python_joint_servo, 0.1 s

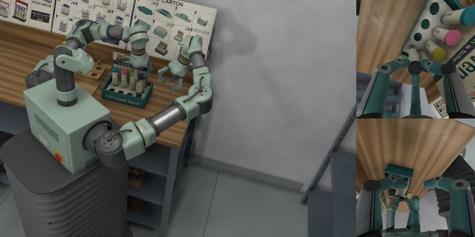R joints 103 16 -87 70 -99 111 7, 535 -7 190, -17 30 -94, -96 -26 9, 37, tips 0 -27 132, 23 13 133, -23 13 133. L joints 98 31 -77 106 -137 134 116, 488 138 169, 13 6 -99, -1 100 6, 26, tips 0 20 146, 18 -10 146, -20 -11 146. Torso joints 316. Base. Camera -488 -899 1232, 58 46 -68, 69 -72 11
right.servo_j([1.794, 0.274, -1.517, 1.229, -1.723, 1.931, 0.126])
right.gripper.move(0.037)
right.move_thumb(0.000, -0.027, 0.132)
right.move_index(0.023, 0.013, 0.133)
right.move_middle(-0.023, 0.013, 0.133)
left.servo_j([1.707, 0.538, -1.347, 1.858, -2.393, 2.341, 2.023])
left.gripper.move(0.026)
left.move_thumb(0.000, 0.020, 0.146)
left.move_index(0.018, -0.010, 0.146)
left.move_middle(-0.020, -0.011, 0.146)
torso.move(0.316)
base.move(0.000, 0.000, 0.000)

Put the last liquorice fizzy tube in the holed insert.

right.gripper.move(0.038)
right.move_thumb(0.000, -0.027, 0.133)
right.move_middle(-0.024, 0.013, 0.133)
left.servo_j([1.657, 0.547, -1.351, 1.886, -2.417, 2.310, 2.051])
left.gripper.move(0.012)
left.move_thumb(0.000, 0.008, 0.140)
left.move_index(0.003, -0.001, 0.137)
left.move_middle(-0.003, -0.002, 0.138)
